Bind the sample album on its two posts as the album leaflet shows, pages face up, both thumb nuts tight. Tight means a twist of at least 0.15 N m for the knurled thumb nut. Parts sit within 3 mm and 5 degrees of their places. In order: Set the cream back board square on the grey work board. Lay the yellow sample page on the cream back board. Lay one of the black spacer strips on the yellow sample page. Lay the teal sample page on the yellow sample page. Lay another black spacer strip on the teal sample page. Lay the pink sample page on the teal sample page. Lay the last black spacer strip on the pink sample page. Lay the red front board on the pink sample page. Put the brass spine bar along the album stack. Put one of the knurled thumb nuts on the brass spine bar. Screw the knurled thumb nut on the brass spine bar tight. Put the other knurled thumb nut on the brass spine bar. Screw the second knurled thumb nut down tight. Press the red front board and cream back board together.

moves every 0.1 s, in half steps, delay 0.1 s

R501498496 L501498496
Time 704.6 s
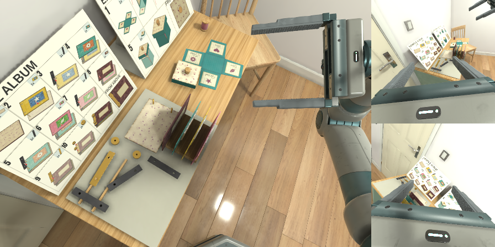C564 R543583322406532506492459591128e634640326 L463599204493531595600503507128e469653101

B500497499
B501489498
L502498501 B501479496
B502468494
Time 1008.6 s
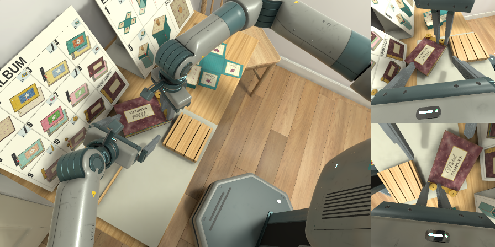C564 R507673340500600500438500579024e572604396 L485667323532569564589500455128e479611196

R502498509500462500500
R500498508500462500500
R499498510500464500500
R499498510500464500500
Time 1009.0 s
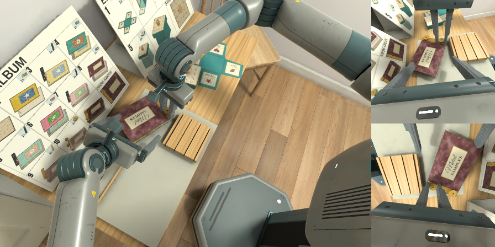C564 R507673342500600500421500562024e572604397 L485667323532569564589500455128e479611196

R499498510500462500500
R499498510500462500500
R497498510500464500500
R498498508500470500500
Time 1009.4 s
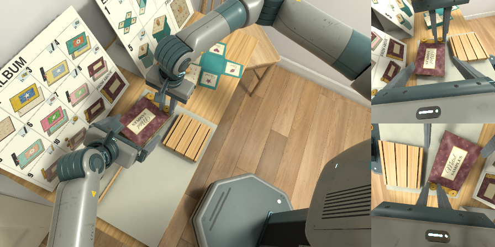C564 R507673344500600500409500542024e573603397 L485667323532569564589500455128e479611196

R501498504500476500500
R501498502500486500500
hold
hold
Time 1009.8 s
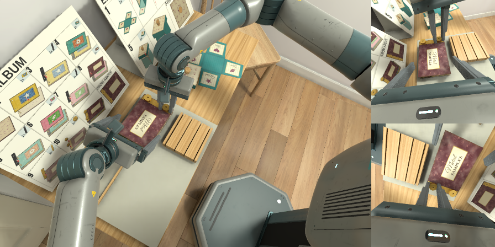C564 R506673345500600500404500527024e573603398 L485667323532569564589500455128e479611196

R502498499500498500511
hold
hold
hold
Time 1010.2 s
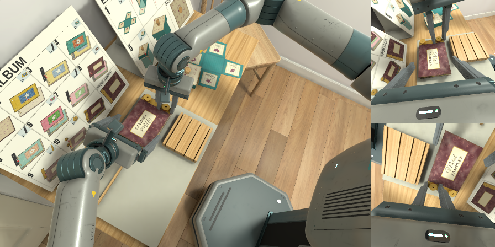C564 R506673345500600500404500526035e573603397 L485667323532569564589500455128e479611196

R502498501
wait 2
L502508501
L502518501
L502528501
L502532501
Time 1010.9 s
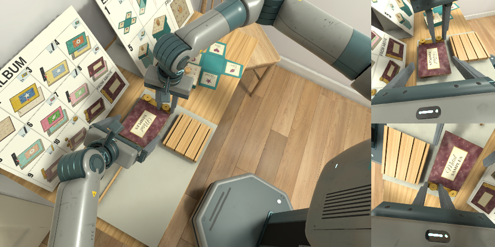C564 R506672345500600500403500526035e573603397 L485668323532569564589500455128e479612197

L502532499
L502530499
L502524501
L502518501
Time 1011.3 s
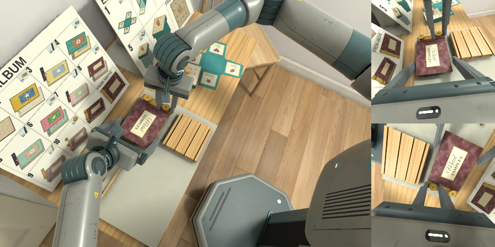C564 R506673345500600500403500526035e573603397 L485674323532569564589500455128e480615197

L502510501
hold
hold
L504498501500500500484
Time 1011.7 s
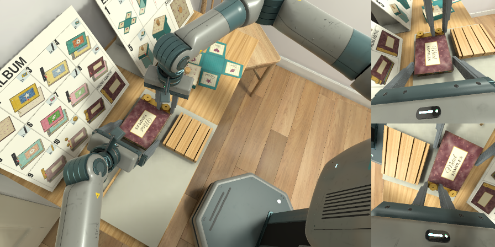C564 R506673345500600500403500526035e573603397 L485677323532569564589500455128e480617197

hold
hold
L502498499
hold
hold
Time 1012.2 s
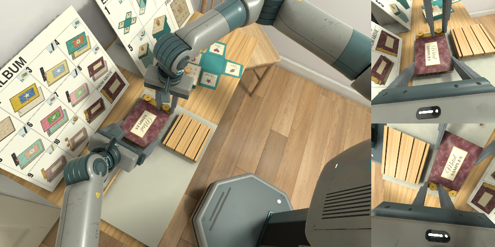C564 R506673345500600500403500526035e573603397 L485677323532569564589500455116e480617197

L502498501500500500505
hold
hold
hold
hold
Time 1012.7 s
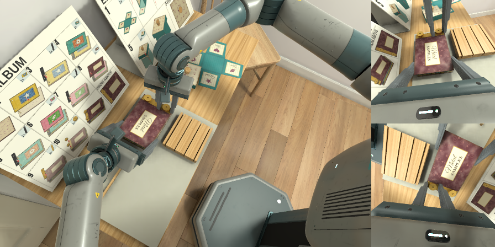C564 R506673345500600500403500526035e573603397 L486677323533569564589500455116e480617197

hold
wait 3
L500498500
Le497492503
Re498494499
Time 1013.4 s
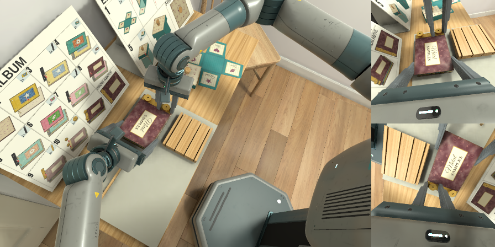C564 R506673345500600500403500526035e573603397 L486677323533569564589499455116e480617198

hold
hold
hold
hold
R502498501500500500465
